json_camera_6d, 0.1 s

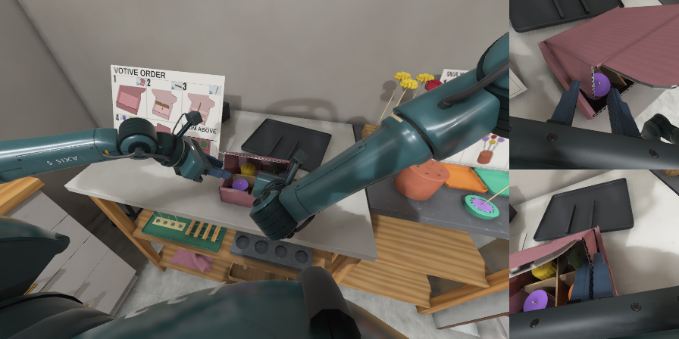R 79 18 503, 23 -26 94, 96 24 -17, 2. L -85 -1 516, 63 27 73, 48 60 -64, 36. Base. Head 16 44. Camera 477, 0 -72 -70
{"right": {"position": [0.079, 0.018, 0.503], "rotation": [0.182, -0.935, -0.303, 0.956, 0.241, -0.169], "gripper": 0.002}, "left": {"position": [-0.085, -0.001, 0.516], "rotation": [0.612, -0.752, -0.245, 0.484, 0.601, -0.636], "gripper": 0.036}, "base": [0.000, 0.000, 0.000], "head": [0.272, 0.772]}

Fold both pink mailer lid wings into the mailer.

{"right": {"position": [0.078, 0.017, 0.503], "rotation": [0.180, -0.934, -0.310, 0.955, 0.241, -0.172], "gripper": 0.000}, "left": {"position": [-0.113, -0.003, 0.510], "rotation": [0.605, -0.760, -0.235, 0.484, 0.587, -0.649], "gripper": 0.040}, "base": [0.000, 0.000, 0.000], "head": [0.270, 0.773]}
